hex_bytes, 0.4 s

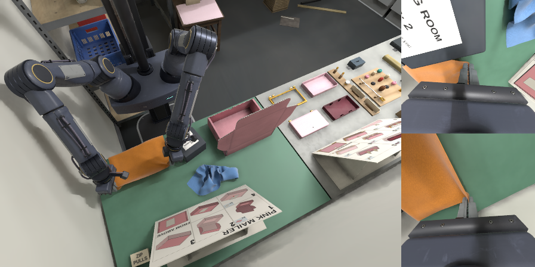R -402 888 187, -5 99 -16, 6 -15 -99, 2. L -160 888 304, -23 94 -24, 37 -15 -92, 2. Base. Camera 1754, -3 89 45, 100 3 0

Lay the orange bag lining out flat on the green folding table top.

97DB8D8C4800800800F5C877BD28AF82084B792F58800800800
